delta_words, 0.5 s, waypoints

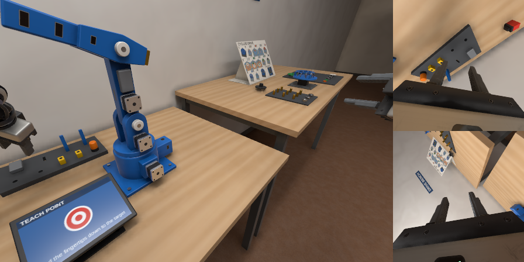R 400 129 424, -21 22 95, -38 88 -29, 48. L -502 283 399, -38 87 33, -92 -40 1, 50. Base. Head 15 30. Camera 433, 0 50 87, 100 0 0

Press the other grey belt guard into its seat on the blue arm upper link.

R right 0 L left 87 down 51 away 38 tipaway 8 ccw 32 tipright 17 open 3 B500500500
